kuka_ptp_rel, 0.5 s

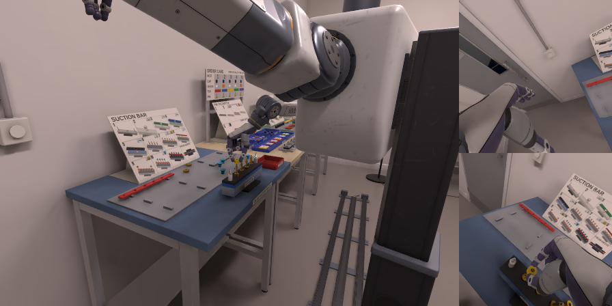R joints 56 50 -77 129 44 -60 58, 426 -64 981, -11 20 -97, 88 47 0, 6, tips 15 31 124, 16 59 125, 6 45 63, -10 42 56, -22 42 51. L joints 157 73 -101 122 98 -115 70, 354 353 1378, 0 0 -100, -88 -48 0, 96, tips 15 12 123, 21 -106 124, 4 -106 125, -13 -107 122, -28 -104 102. Torso joints 783. Base. Camera -115 624 1257, 62 -74 -28, -77 -64 1

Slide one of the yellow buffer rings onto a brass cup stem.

R: PTP_REL {A1 -0.96, A2 0.08, A3 -0.20, A4 -0.29, A5 -1.37, A6 1.02, A7 0.06}
R: GRIP(0.0)
